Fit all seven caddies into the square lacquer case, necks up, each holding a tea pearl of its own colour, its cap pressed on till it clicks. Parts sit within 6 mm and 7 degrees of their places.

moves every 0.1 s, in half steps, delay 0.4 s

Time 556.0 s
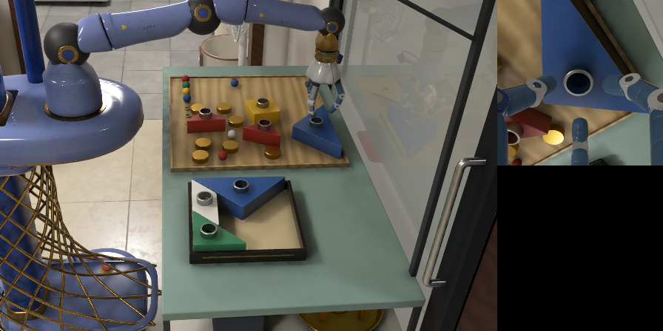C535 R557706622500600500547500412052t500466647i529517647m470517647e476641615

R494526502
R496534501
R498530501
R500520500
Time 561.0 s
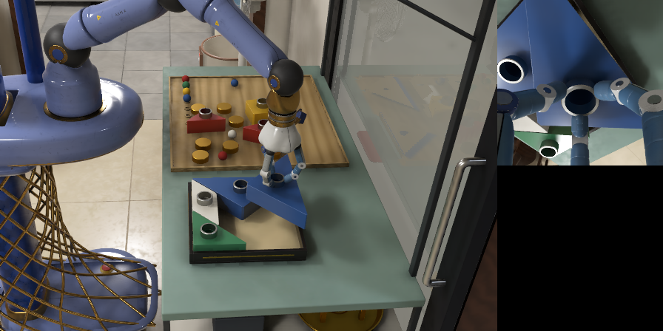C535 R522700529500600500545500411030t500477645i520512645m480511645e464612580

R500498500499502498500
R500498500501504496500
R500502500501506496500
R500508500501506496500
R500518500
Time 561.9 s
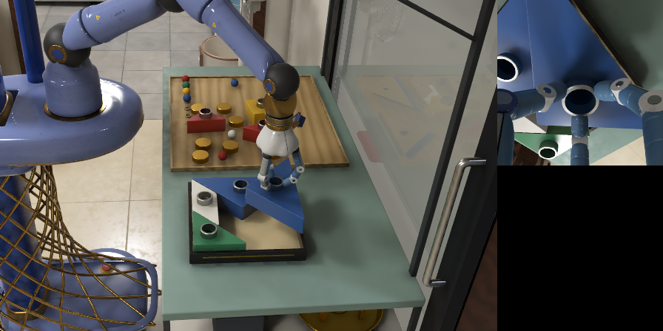C535 R522701528503600500541499409030t500477645i520512645m480511645e463612579

R503536503
R504530505
R503522503
R501516502
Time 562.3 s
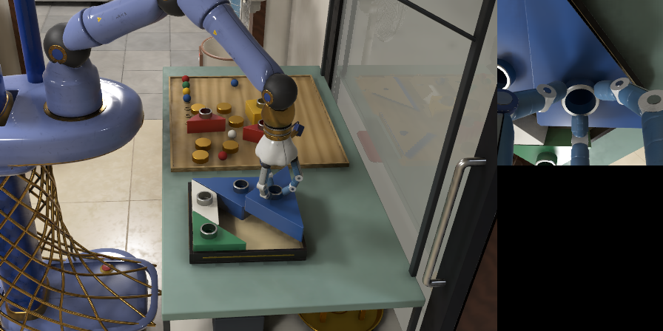C535 R522708528503600500541499409030t500477645i520512645m480511645e465615578

R501510502
hold
hold
R500500500
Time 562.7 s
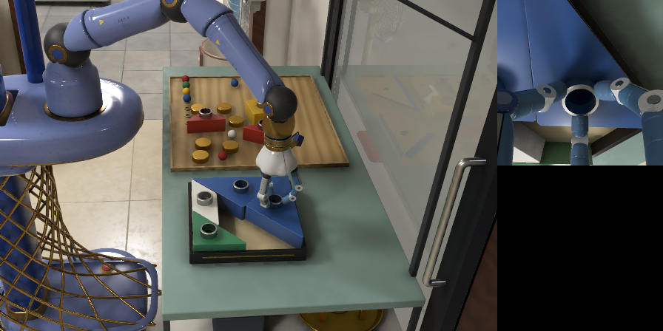C535 R523715528503600500541499409030t500477645i520512645m480511645e466618577

hold
Rt500516492i480488489m522488487
R500502500t500505498i493496497m508496497
Rt500499500i500501500m499500500
Rt500499500i501501500m499501500
R500498500t500499500i501501500m499501500
R500488500t500498500i501501500m499501500
R499478503t500495500i504502500m496502500
R494470513t500494501i505502501m495503501
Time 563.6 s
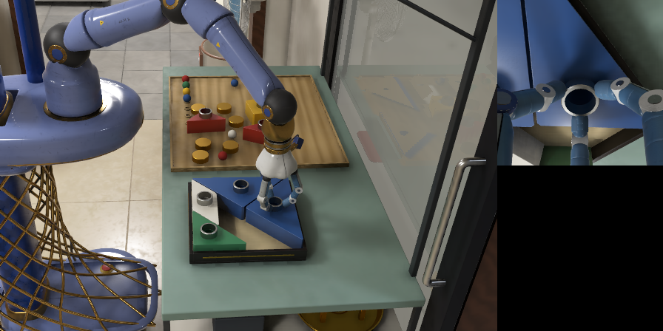C535 R523716529503600500541499409034t500475645i522513646m479512645e467618577

R485468530t500496501
R474472555501502502500t500492501i507504501m493504501e483456550
R465478577t500492500i507504500m493504500
R459484592499502503500t500494500
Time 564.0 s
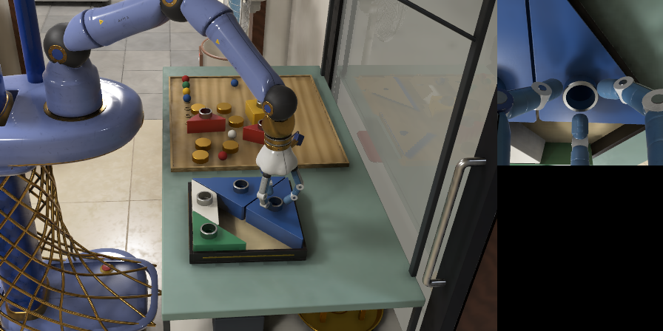C535 R523713529503600500541499409040t500471645i524515646m476514645e466617578

R455488599m497502500
R454490602501502502500
R456490601501504504500
R454490602
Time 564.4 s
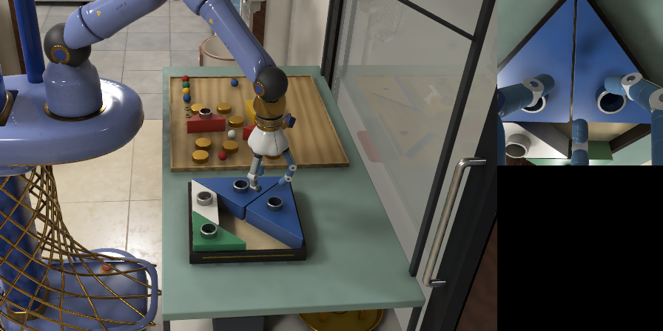C535 R517708542503600500540499408057t500462646i532518647m468518646e462608587

R454492602
R454494602501502502500
R454496602501504502500
R454496602501504504500
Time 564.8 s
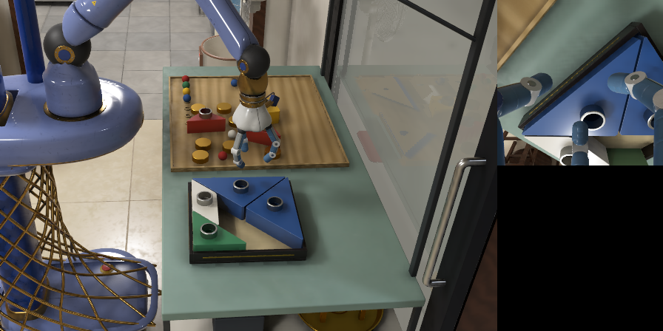C535 R508706562502600500538499408061t500461646i533519646m467519646e454597599

R454496602
R454498602501502502500
R456500601501504502500
R454502602
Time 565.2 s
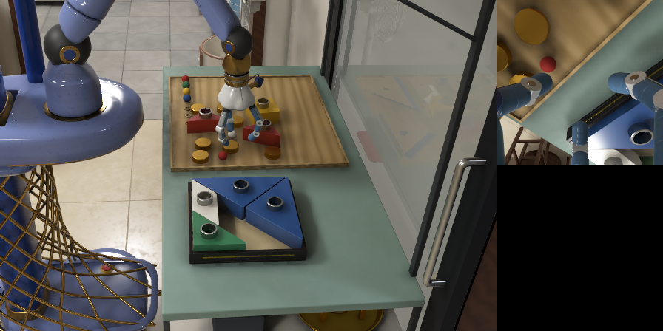C535 R498705584502600500536499407061t500461646i533519646m467519646e444589610

R455504599501502502500
R456506597
R460512587
R468524568
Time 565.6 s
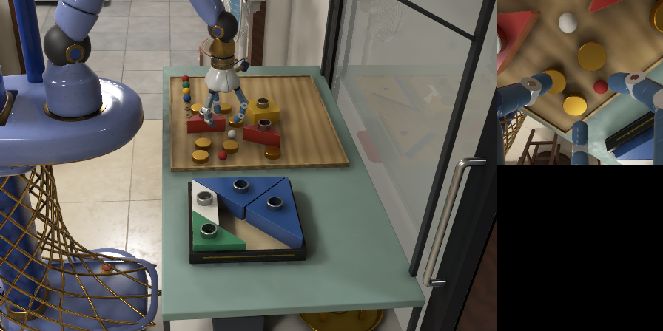C535 R488705605501600499534499406061t500461646i533519646m467519646e434585618

R479532545
R491534522
R496528508
R497516499
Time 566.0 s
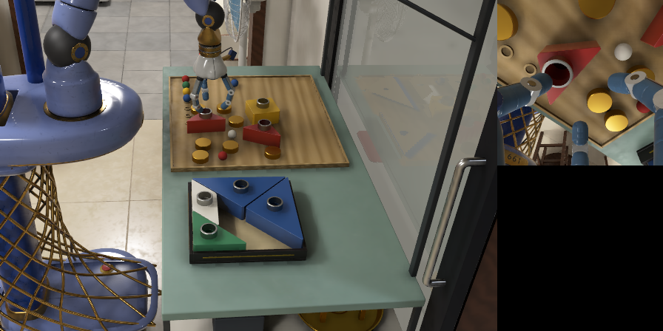C535 R479707624500600499534499406061t500461646i533519646m467519646e426583625

hold
R500500500
hold
hold
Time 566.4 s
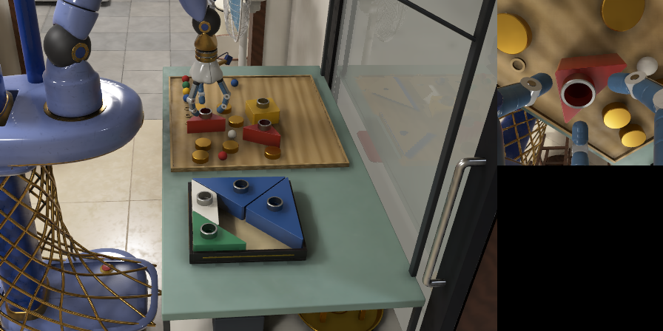C535 R477714628500600499534499406061t500461646i533519646m467519646e428586629

hold
R498508501501502502500
R498518501t500502500i498499500m502499500
Rt500507500i493496500m507496500
Rt500511500i490494500m510494500
R498500501t500511500i490494500m510494500
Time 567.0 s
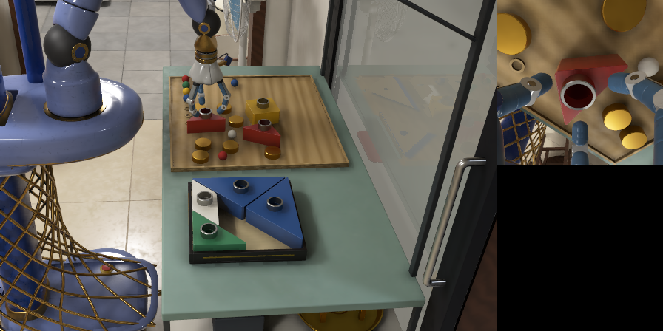C535 R477714628500600500534500406061t500461646i533519646m467519646e429586629

Rt500502500i499499500m501499500
Rt500506498i491495497m509495497
Rt500501500i498499500m502499500
Rt500503501i497498501m503498501
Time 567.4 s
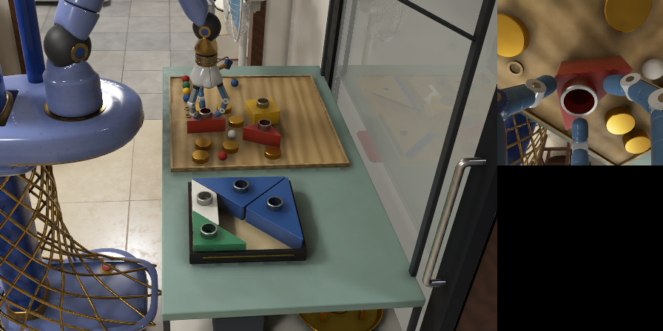C535 R477716628499600500533500406048t500468646i528516646m472516646e431587630

Rt500504499i493496498m507496498
Rt500514494i481489490m519489490
R500498500t500522488i472484481m528484481
R500488500t500520490i474485484m526486484
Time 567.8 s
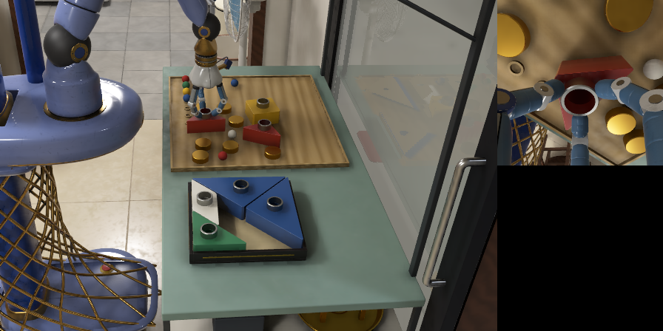C535 R477716629499600500533500406035t500474646i522513647m478513647e431587630

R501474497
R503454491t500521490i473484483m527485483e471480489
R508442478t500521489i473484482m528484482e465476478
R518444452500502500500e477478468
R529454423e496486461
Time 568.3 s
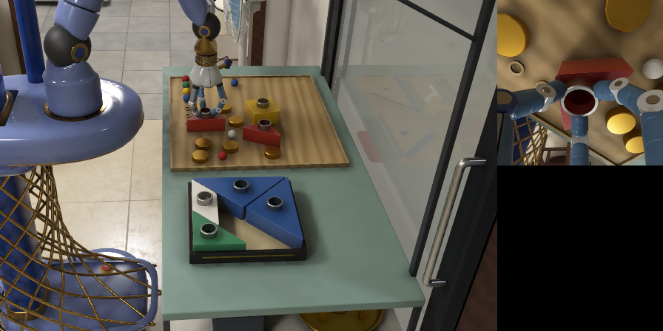C535 R477716629499600500533500406030t500476645i520512645m480511645e430587629

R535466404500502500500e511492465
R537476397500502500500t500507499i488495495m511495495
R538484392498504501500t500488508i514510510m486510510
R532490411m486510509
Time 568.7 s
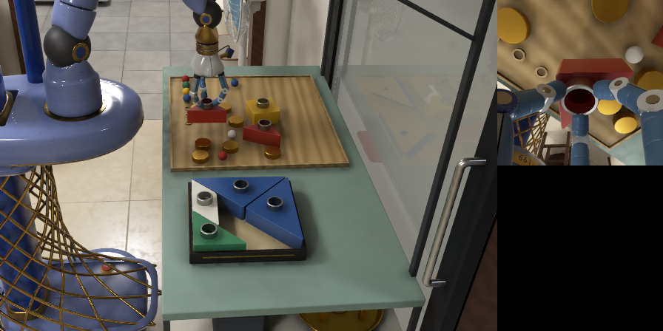C535 R479705624500600500533500406030t500477645i520511645m480512645e424583625

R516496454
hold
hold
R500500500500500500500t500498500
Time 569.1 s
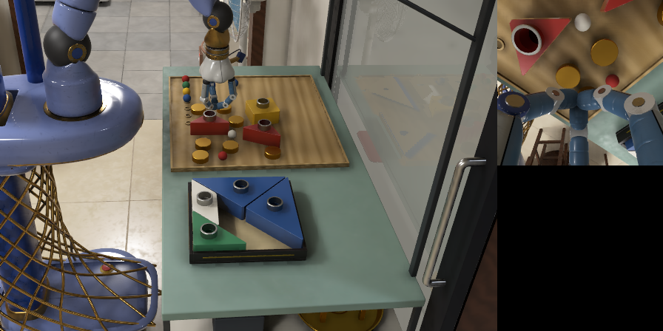C535 R486699603500600501531501405001t500489642i507502640m493503640e429582617

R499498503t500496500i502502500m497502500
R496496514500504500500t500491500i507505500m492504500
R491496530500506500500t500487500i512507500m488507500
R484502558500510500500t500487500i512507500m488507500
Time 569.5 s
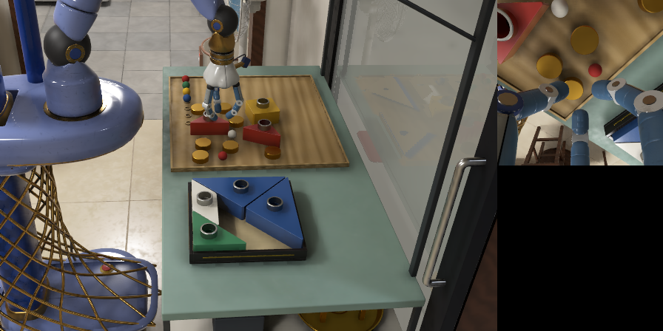C535 R488699597499600500531500405027t500479646i519511647m481511647e431583616

R475514584500512500500
R471528602500510500500
R472542600500506500500
R478552575
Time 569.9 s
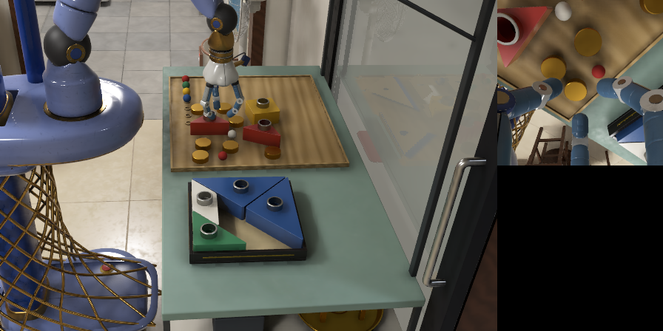C535 R488698600499600500528500404043t500470647i525515647m474515647e429582617

R487554549502502499500
R492546522
R497534505
hold
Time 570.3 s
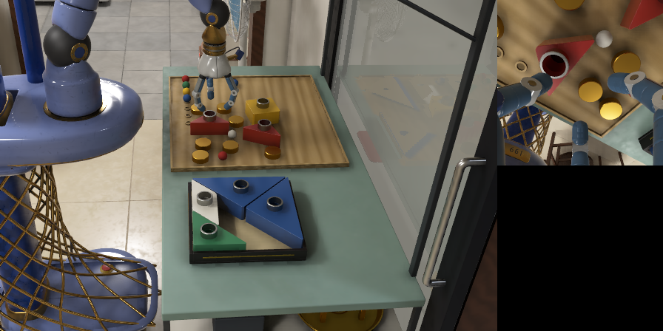C535 R482704619499600499522500402061t500461647i533519647m467519647e426583624

R500504500
hold
hold
R500508500
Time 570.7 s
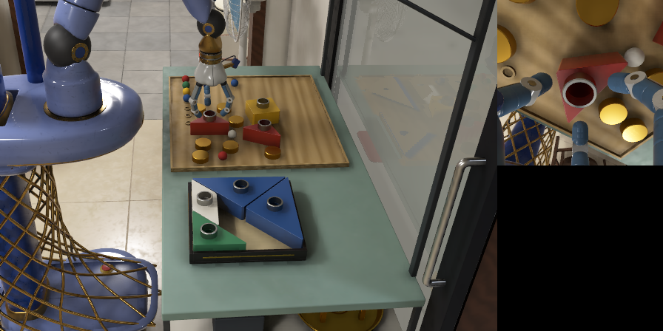C535 R480714625500600500521500402061t500461647i533519647m466520647e431587629

R497516499t500503500i497498500m502498500
R497512499499500498500t500508500i492495500m507496500
R500504500t500512500i489494500m511494500
Rt500512500i489494500m511494500
